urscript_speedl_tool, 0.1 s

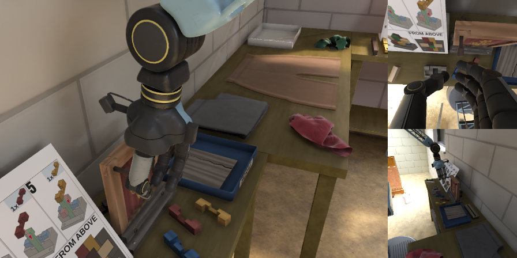R -82 391 458, -16 98 7, 39 -1 92, 13, tips 0 -19 176, 30 17 178, 0 17 178, -30 17 178. Camera 603, -1 52 85, 100 1 0

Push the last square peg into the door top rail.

speedl(in_tool([0.000, 0.000, 0.000, 0.00, 0.00, 0.00]), a=5)
rq_move(233)
set_thumb([0.000, 0.000, 0.000])
set_index([0.000, 0.000, 0.000])
set_middle([0.000, 0.000, 0.000])
set_ring([0.000, 0.000, 0.000])
